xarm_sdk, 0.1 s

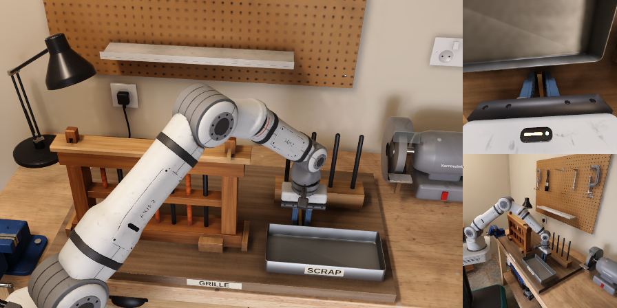R 580 -324 43, 0 0 -100, -23 97 0, 19. Camera -455 -477 1001, 77 26 -58, 32 -95 1
arm.set_servo_cartesian([580.3, -323.5, 42.9, 180.0, 0.0, -166.6])
arm.set_gripper_position(148)

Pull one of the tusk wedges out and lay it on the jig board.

arm.set_servo_cartesian([580.0, -323.4, 43.1, 180.0, 0.1, -166.6])
arm.set_gripper_position(181)
